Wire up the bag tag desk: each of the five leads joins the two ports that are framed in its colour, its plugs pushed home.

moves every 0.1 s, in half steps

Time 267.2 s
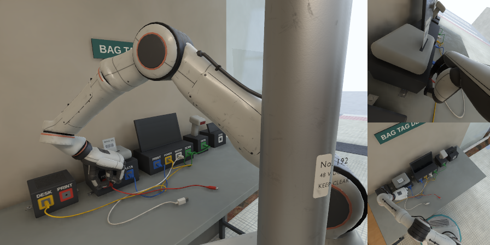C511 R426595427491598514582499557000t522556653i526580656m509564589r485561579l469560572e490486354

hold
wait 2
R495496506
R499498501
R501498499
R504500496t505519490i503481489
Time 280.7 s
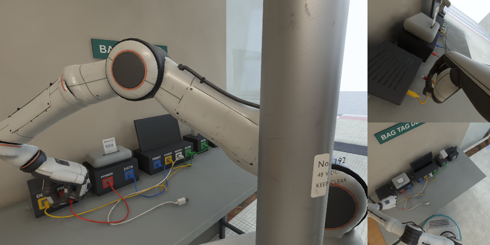C511 R402595401487599508578505562000t525555653i526580656m509564589r486560580l469559572e480494345

R481498523
R486498517500500503500
R490500510t503525486i505475484r499501499
R496500507
R497498506
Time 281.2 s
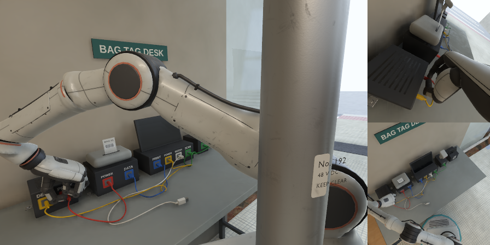C511 R398595406486599508578506562000t524555653i527580656m509564589r485561579l469560572e478498347

R497498506
R497498503
hold
hold
R495498509
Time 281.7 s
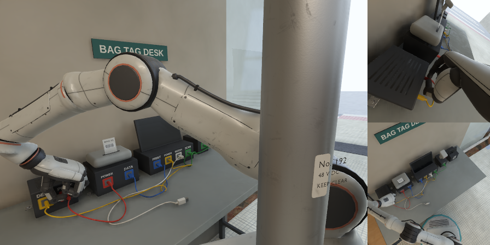C511 R397594406486599508578506562000t524555654i527580656m509564589r485561579l469560572e477499348

R491498513
R488498516
R488496516
R491496513
hold
hold
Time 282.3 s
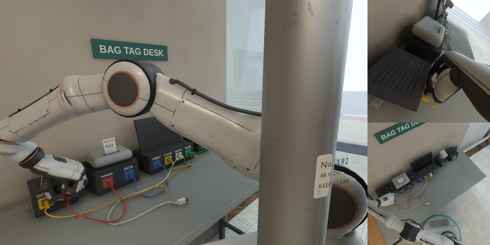C511 R396594408486599508579506561000t522556653i527580656m509564589r485561579l469560572e476501348

R496498507
R500498503
R504498498
R507500496t505519489i504480488
Rt501507497i501493497
